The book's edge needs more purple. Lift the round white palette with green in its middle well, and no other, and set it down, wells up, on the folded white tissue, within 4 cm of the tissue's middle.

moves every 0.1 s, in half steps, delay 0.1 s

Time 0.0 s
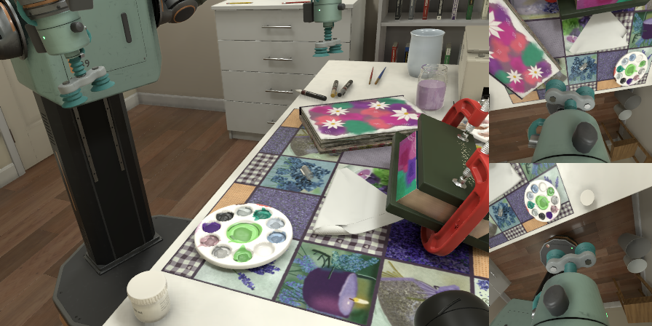C529 R444539380514599503449510415040e368471398 L535553454500599486431490429040e522483530

hold
L496500495500504500500
L491502487499508498500
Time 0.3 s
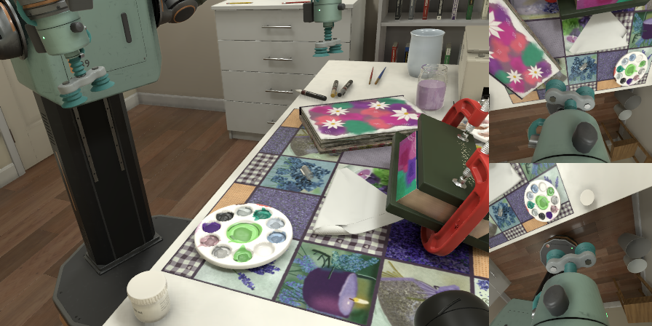C529 R444539380514599503449510415040e368471398 L535553454500599486430490429040e522483530

L481506477499516496500
L474508467497524492500
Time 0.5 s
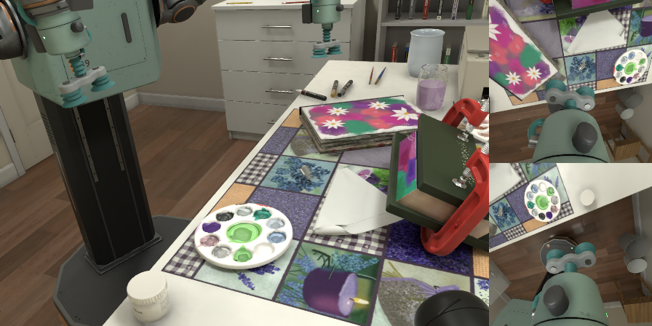C529 R444539380514599503449510415040e368471398 L534554452501599485427490432040e522483529

L468510459497530492500
L464514457499534491500
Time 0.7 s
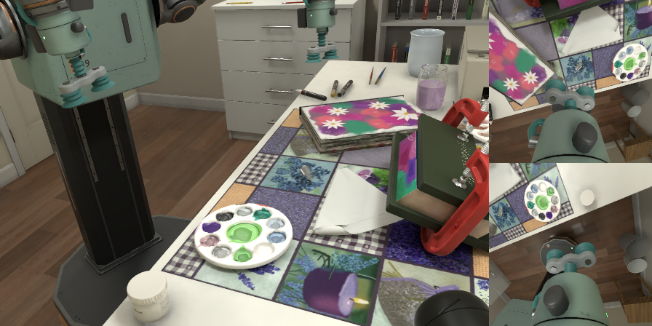C529 R444539380514599503449510415040e368471398 L530555448502599484421492440040e521483526

L462516454497536490500
L462518454497534490500
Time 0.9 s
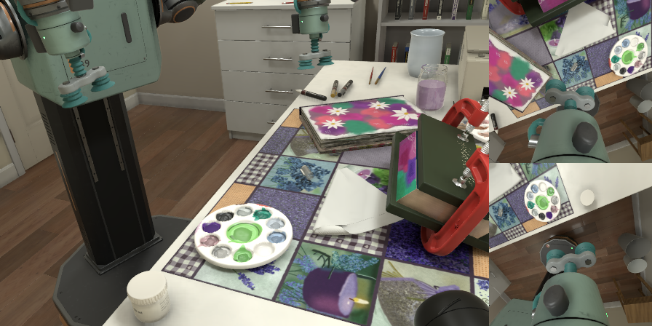C529 R444539380514599503449510415040e368471398 L526557443503599484413495451040e519482522

L463518455497534490500
L461518456497534490500
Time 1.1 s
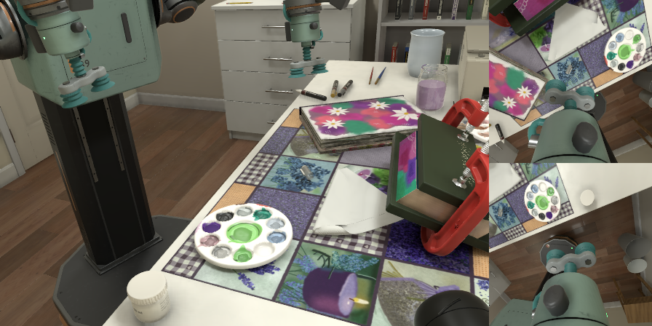C529 R444539380514599503449510415040e368471398 L522559438505598482407498463040e518482517

L462520458499534488500
L464522457499534488500
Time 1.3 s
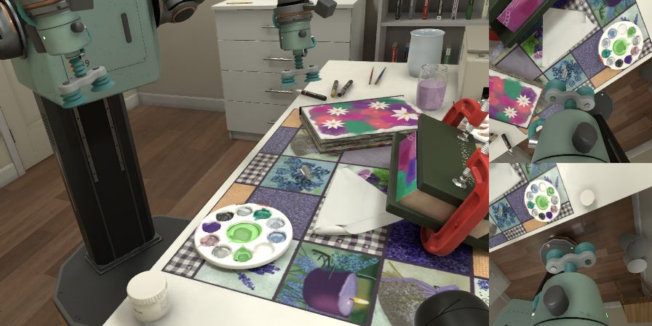C529 R444539380514599503449510415040e368471398 L518561433507598481403502476040e516482513

L464522457499534488500
L464522457500534490500
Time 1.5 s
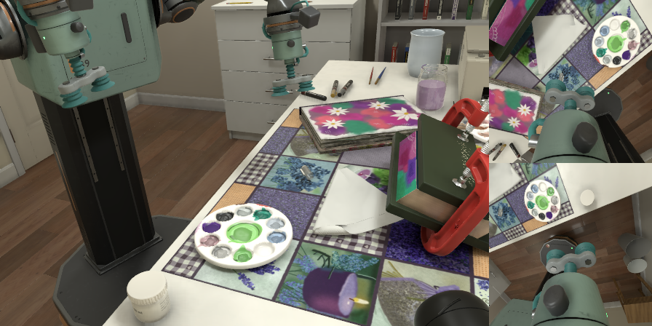C529 R444539380514599503449510415040e368471398 L514563428509598480401507488040e513482508

L464524457500534490500
L462524458499534488500
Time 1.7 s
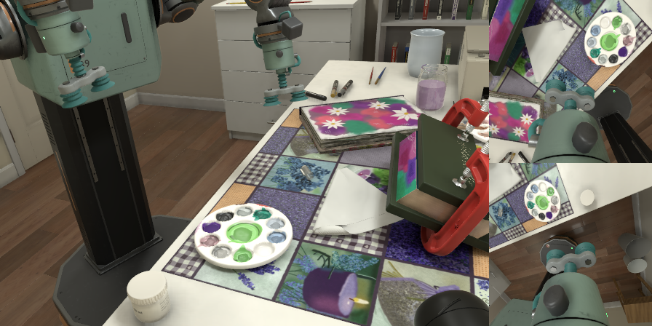C529 R444539380514599503449510415040e368471398 L510566423510597479401510502040e510483503

L464524460499534488500
L465526458499534488500
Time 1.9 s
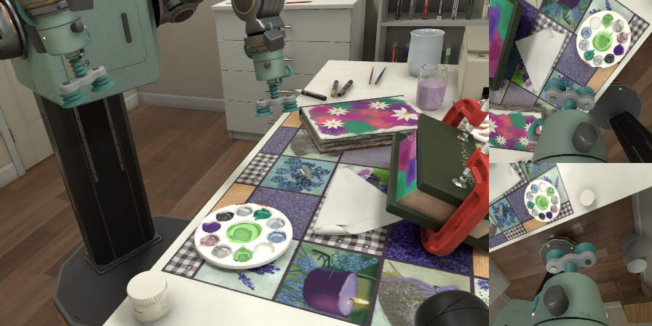C529 R444539380514599503449510415040e368471398 L506568419512597478402515515040e507484498

L466528460501534487500
L468530459501534487500
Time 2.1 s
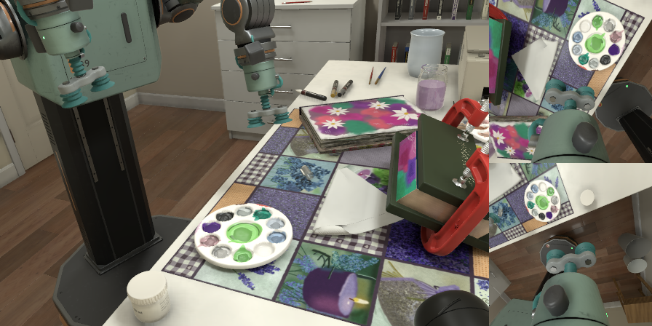C529 R444539380514599503449510415040e368471398 L502571414513596476406519527040e504485493

L468532459501532487500
L468532459501532487500
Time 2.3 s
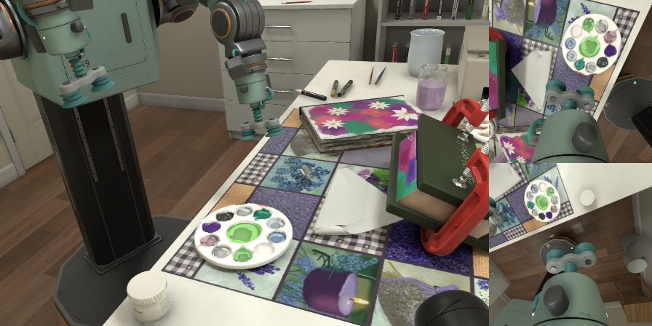C529 R444539380514599503449510415040e368471398 L499575410514596475411524539040e500486488

L469534461502534486500
L473536463502534486500
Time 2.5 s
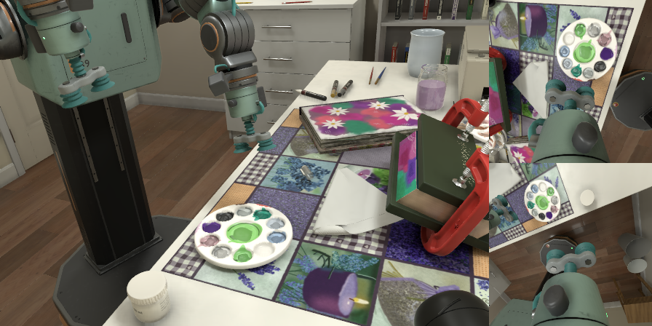C529 R444539380514599503449510415040e368471398 L495579405516595474418528550040e496488483

L475538461502532486500
L479542464502532486500
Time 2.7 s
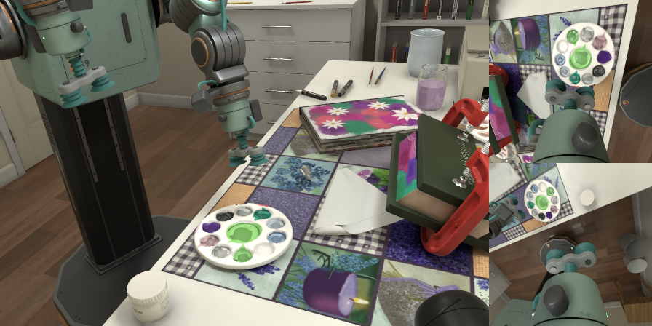C529 R444539380514599503449510415040e368471398 L492583401518595473427531561040e492491479

L481544467503532488500
L487544472502528489500
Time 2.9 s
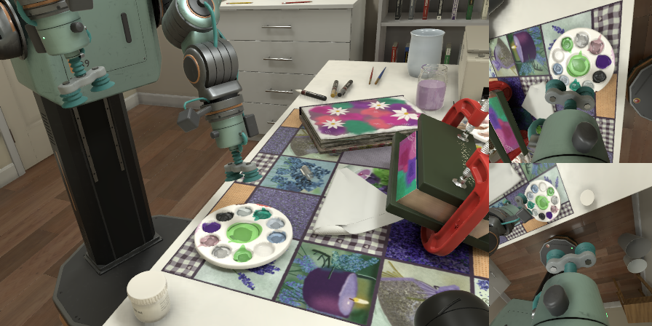C529 R444539380514599503449510415040e368471398 L490588397519594472437534570040e488494474

L494540477501518492500
L500534483
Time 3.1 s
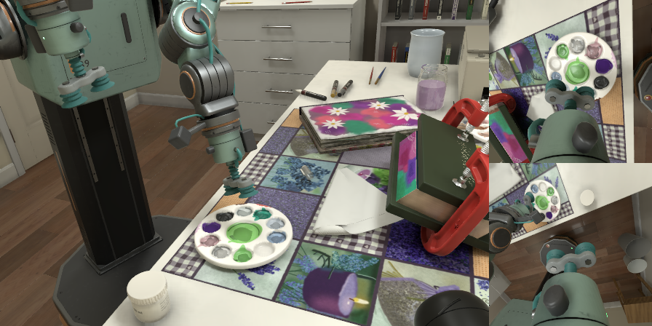C529 R444539380514599503449510415040e368471398 L489592394520594471445535576040e485498471

L502524489
hold
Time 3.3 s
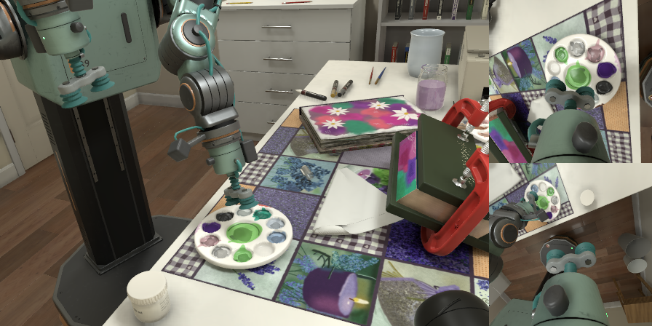C529 R444539380514599503449510415040e368471398 L489596392521594471446535577040e484501468

hold
hold
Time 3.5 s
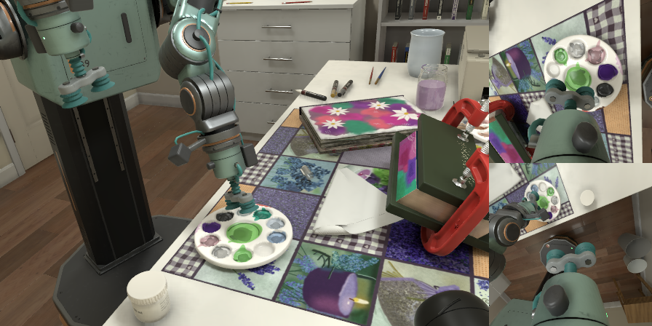C529 R444539380514599503449510415040e368471398 L489597391521593471446536577040e484503468

hold
L503512493498502501460
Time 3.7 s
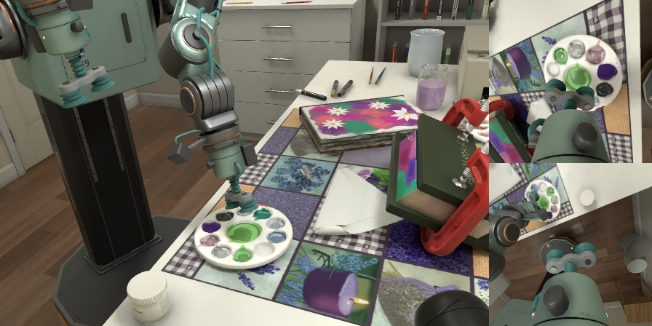C529 R444539380514599503449510415040e368471398 L489597392521593471446536577040e484502468

L505524486
L508536484
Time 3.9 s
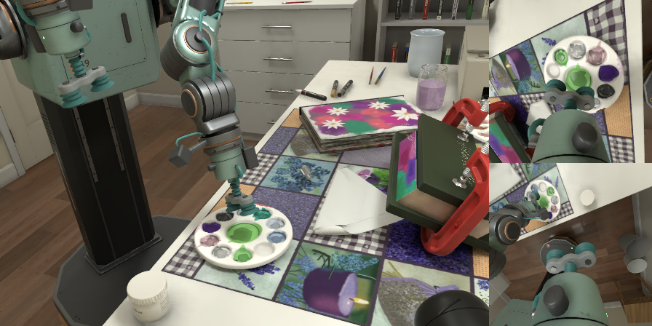C529 R444539380514599503449510415040e368471398 L489598391520593470447536577040e484503468

L510542483
L507540485
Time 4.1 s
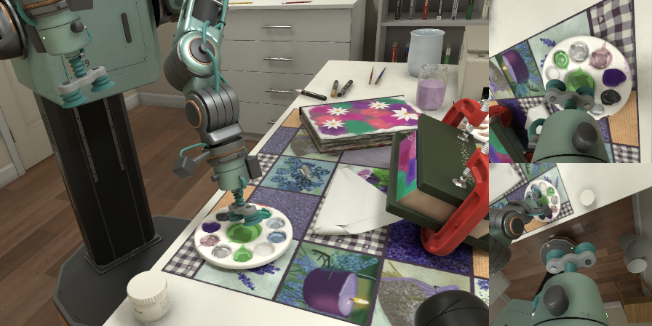C529 R444539380514599503449510415040e368471398 L491603389520593471447536577000e484507466

L505532489
L505522494
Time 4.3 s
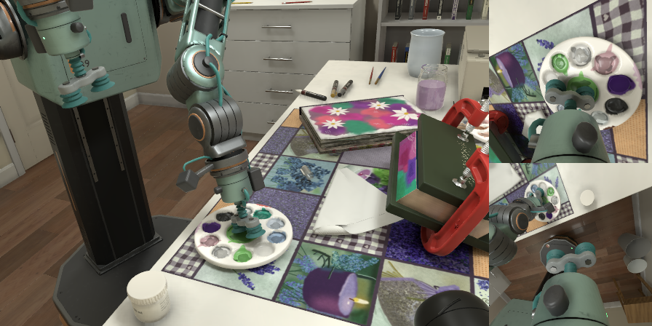C529 R444539380514599503449510415040e368471398 L491607387520593470447536577000e483512465

L504518495
hold
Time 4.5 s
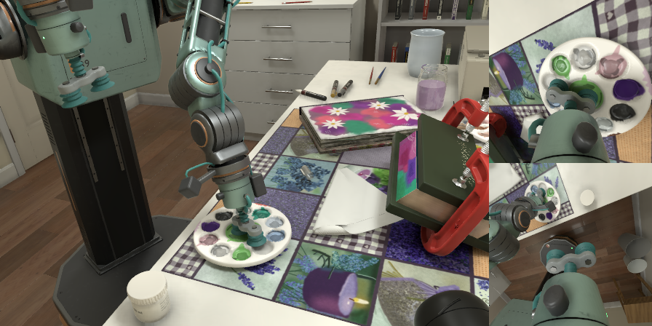C529 R444539380514599503449510415040e368471398 L492608386520594471447535577000e483514464

hold
L502500499
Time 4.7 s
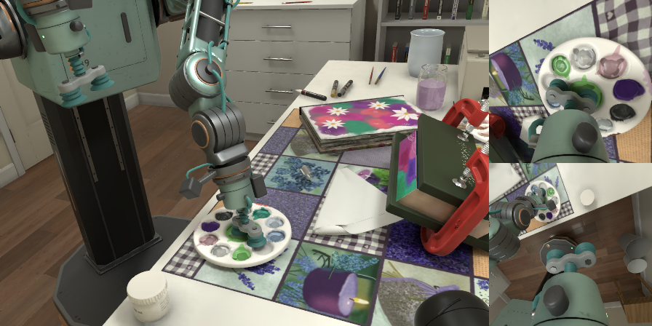C529 R444539380514599503449510415040e368471398 L492609386519594472446534577000e482515463

L502490499
L502476499
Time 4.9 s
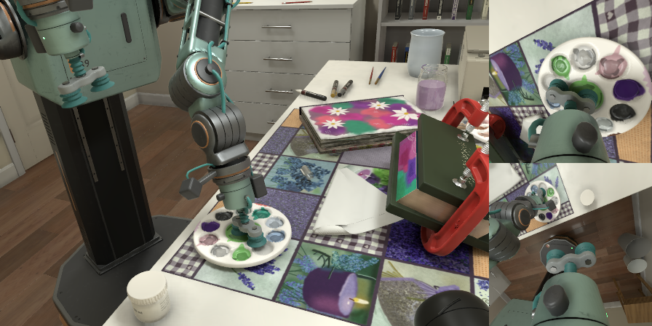C529 R444539380514599504449510415040e368472398 L492608386519594472447534577000e482515463

L500466500
L500466500
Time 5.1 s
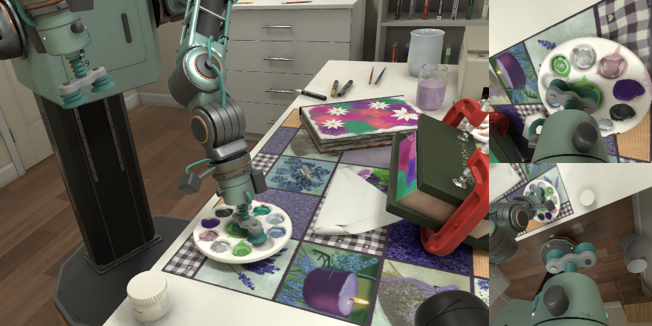C529 R444539380514599504449510415040e368472398 L492606386520594471447535577000e482513464

L500474500
L502484499498500497500
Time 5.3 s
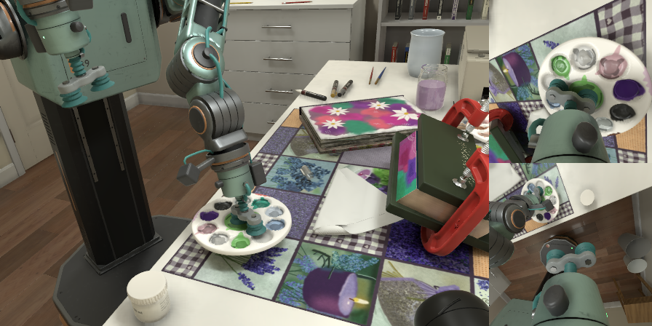C529 R444539380514599503449510415040e368471398 L492602386520594471447535577000e482511465

L502494499
hold
